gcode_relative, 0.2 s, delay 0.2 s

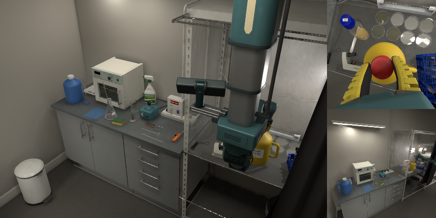R 40 -623 245, 19 -32 -93, -88 -48 -1, 53. Base. Camera -304 1067 1369, 47 -72 -51, -84 -54 -1

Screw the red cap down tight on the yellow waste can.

G91 G1 X-1.4 Y0.1 Z-0.3 A-0.1 B0.2 C-14.7 S43.7
